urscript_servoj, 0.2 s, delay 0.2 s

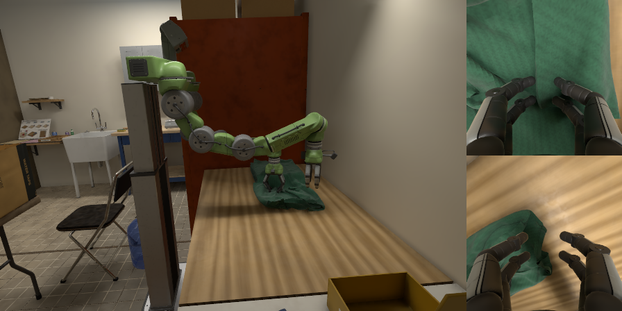R joints 3 31 33 49 120 147 -126, 631 -228 146, 0 -1 -100, -44 -90 0, 51, tips 19 -33 147, 18 33 147, -18 33 147, -18 -33 147. L joints -22 -2 65 30 38 -114 40, 518 22 19, 0 0 -100, -95 33 0, 28, tips 18 22 146, 18 -22 146, -18 -22 146, -18 22 146. Torso joints 716. Base. Camera 245 -1193 533, 5 97 -25, 100 -6 -5
servoj([0.0512, 0.5375, 0.5759, 0.8498, 2.1000, 2.5644, -2.2011]) # right
rq_move(153) # right
set_thumb([0.019, -0.033, 0.147]) # right
set_index([0.018, 0.033, 0.147]) # right
set_middle([-0.018, 0.033, 0.147]) # right
set_ring([-0.018, -0.033, 0.147]) # right
servoj([-0.3815, -0.0274, 1.1272, 0.5316, 0.6571, -1.9896, 0.7052]) # left
rq_move(198) # left
set_thumb([0.018, 0.022, 0.146]) # left
set_index([0.018, -0.022, 0.146]) # left
set_middle([-0.018, -0.022, 0.146]) # left
set_ring([-0.018, 0.022, 0.146]) # left
set_torso([0.716])
set_base([0.000, 0.000, 0.0000])

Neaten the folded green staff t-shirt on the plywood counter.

rq_move(152) # right
set_thumb([0.019, -0.034, 0.147]) # right
set_index([0.018, 0.034, 0.147]) # right
set_ring([-0.018, -0.034, 0.147]) # right
rq_move(255) # left
set_thumb([0.018, 0.007, 0.141]) # left
set_index([0.018, 0.001, 0.138]) # left
set_middle([-0.018, 0.001, 0.138]) # left
set_ring([-0.018, -0.001, 0.138]) # left
set_base([0.000, 0.000, -0.0004])
